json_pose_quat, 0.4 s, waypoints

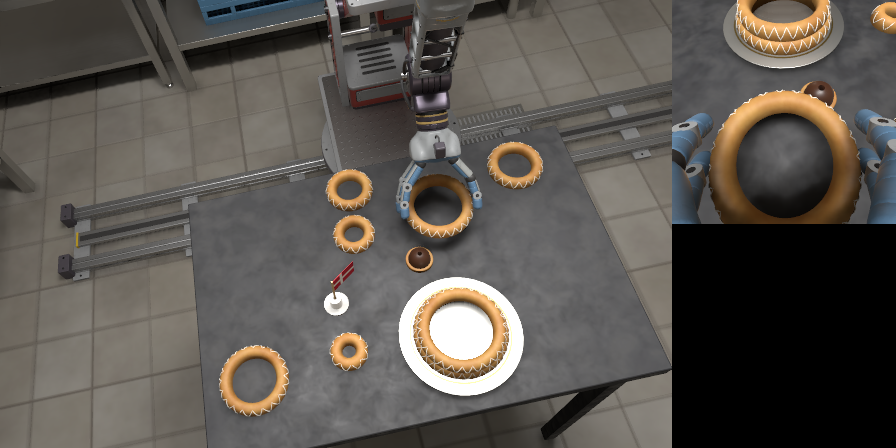R 654 -39 68, 68 -6 -73, -8 -100 0, 120, tips 19 -68 147, 18 68 147, -18 73 145, -18 -73 145. Camera 1222 -245 1075, -49 0 -87, 18 98 -10
{"arm": {"position": [0.654, -0.039, 0.068], "rotation": [0.017, 0.929, -0.037, 0.369], "gripper": 0.120, "thumb": [0.019, -0.068, 0.147], "index": [0.018, 0.068, 0.147], "middle": [-0.018, 0.073, 0.145], "ring": [-0.018, -0.073, 0.145]}}

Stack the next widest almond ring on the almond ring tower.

{"arm": {"position": [0.692, -0.043, 0.078], "thumb": [0.019, -0.069, 0.147], "index": [0.018, 0.067, 0.147], "middle": [-0.018, 0.037, 0.150], "ring": [-0.018, -0.037, 0.150]}}
